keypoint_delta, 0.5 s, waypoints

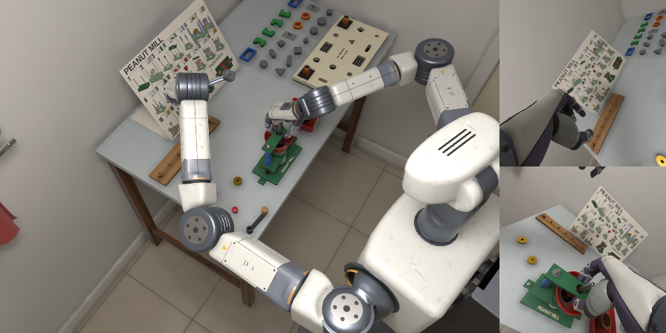R 66 1105 807, -1 100 1, -84 -1 55, 31, tips 15 23 124, 23 69 125, 6 69 125, -10 43 56, -22 42 51. L -183 965 790, -1 100 0, 44 0 -90, 15, tips 15 -25 125, 15 -68 125, 6 -43 74, -10 -40 66, -21 -40 59. Base. Camera 1268, -2 85 53, 100 2 0

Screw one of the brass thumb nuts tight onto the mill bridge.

R488418492501501492499500509t500499500i500504500m500504500r500498506l501497507 L500500500502500497498500505t500500500i499500500m500500500r500500500l500500500 B500500500
